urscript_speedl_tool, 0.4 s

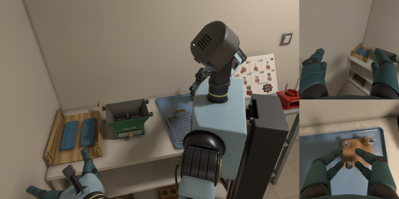R 296 831 1341, -4 91 42, 100 0 8, 27, tips 19 -22 131, 19 22 131, -19 22 131, -19 -22 131. L -225 406 318, -69 21 69, 69 -6 72, 112, tips 19 66 131, 19 -66 131, -19 -66 131, -19 66 131. Base. Camera 897, -3 54 84, 100 6 0

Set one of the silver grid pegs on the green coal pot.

speedl(in_tool([-0.001, 0.000, 0.001, 0.00, 0.00, 0.00]), a=5) # right
rq_move(214) # right
set_thumb([0.000, 0.013, 0.000]) # right
set_index([0.000, -0.013, 0.000]) # right
set_middle([0.000, -0.012, 0.000]) # right
set_ring([0.000, 0.014, 0.001]) # right
speedl(in_tool([0.000, 0.000, 0.000, 0.00, 0.00, 0.00]), a=5) # left
rq_move(0) # left
set_thumb([0.000, 0.000, 0.000]) # left
set_index([0.000, 0.000, 0.000]) # left
set_middle([0.000, 0.000, 0.000]) # left
set_ring([0.000, 0.000, 0.000]) # left
set_base([0.000, 0.000, 0.000])
